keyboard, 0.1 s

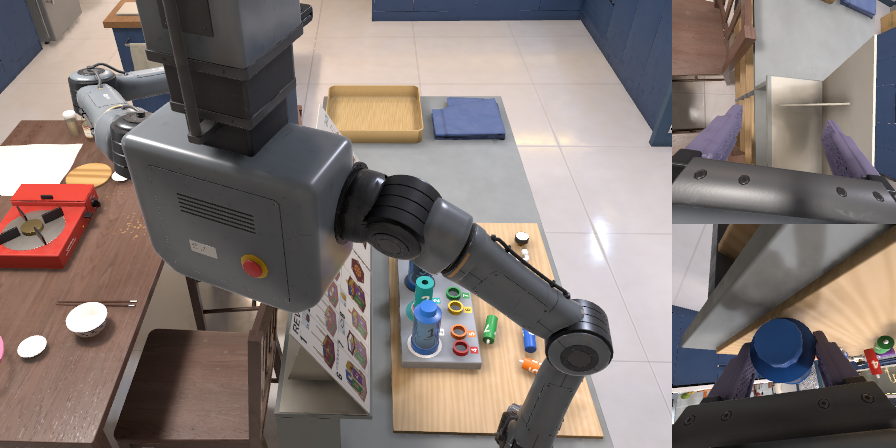R 422 1255 764, 45 70 55, -77 0 63, 67. L -190 916 1468, 42 83 38, 91 -36 -21, 94. Base. Camera 1304, -2 65 76, 100 2 0

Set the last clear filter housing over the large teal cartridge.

R> r7 x6
